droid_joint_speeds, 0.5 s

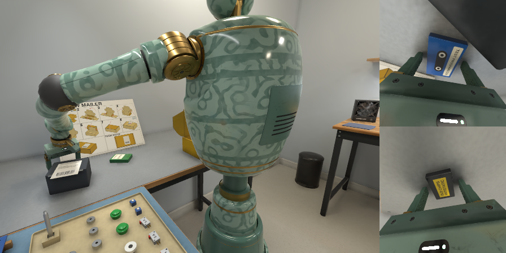R joints 61 46 -77 67 99 -68 -7, 547 -337 16, 18 18 -97, -70 72 0, 73. L joints 55 66 -75 68 94 -58 35, 480 548 17, 25 6 -97, -25 97 0, 91. Torso joints 418. Base. Camera -404 521 374, 78 -57 -25, -59 -80 -1

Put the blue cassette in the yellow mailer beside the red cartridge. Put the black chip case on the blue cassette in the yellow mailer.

[0.00, 0.00, 0.00, 0.00, 0.00, 0.00, 0.00, 0.43, 0.00, 0.00, 0.00, 0.00, 0.00, 0.00, 0.00, 0.26, 0.000, 0.000, 0.000, 0.000]
